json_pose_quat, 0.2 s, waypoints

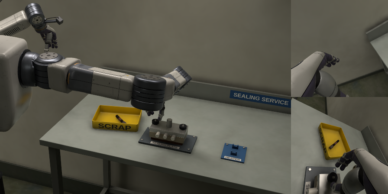R 348 -542 111, 1 0 -100, 65 76 1, 38, tips 15 20 125, 24 73 126, 6 73 125, -10 41 65, -22 40 58. L 625 -10 251, 0 0 -100, -100 0 0, 96, tips 15 12 123, 21 -106 124, 4 -106 125, -13 -107 122, -28 -104 102. Base. Camera -1049 -684 888, 89 12 -45, 14 -99 3
{"right": {"position": [0.348, -0.542, 0.111], "rotation": [0.003, 0.346, 0.938, 0.002], "gripper": 0.038, "thumb": [0.015, 0.020, 0.125], "index": [0.024, 0.073, 0.126], "middle": [0.006, 0.073, 0.125], "ring": [-0.010, 0.041, 0.065], "little": [-0.022, 0.040, 0.058]}, "left": {"position": [0.625, -0.010, 0.251], "rotation": [0.000, 0.707, -0.707, 0.000], "gripper": 0.096, "thumb": [0.015, 0.012, 0.123], "index": [0.021, -0.106, 0.124], "middle": [0.004, -0.106, 0.125], "ring": [-0.013, -0.107, 0.122], "little": [-0.028, -0.104, 0.102]}, "base": [0.000, 0.000, 0.000]}

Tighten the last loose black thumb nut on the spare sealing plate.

{"right": {"position": [0.344, -0.512, 0.141], "rotation": [0.002, 0.345, 0.938, 0.001], "gripper": 0.059, "thumb": [0.015, 0.009, 0.125], "index": [0.024, 0.084, 0.126], "middle": [0.006, 0.084, 0.125], "ring": [-0.010, 0.040, 0.066], "little": [-0.022, 0.040, 0.059]}, "base": [0.000, -0.001, 0.000]}
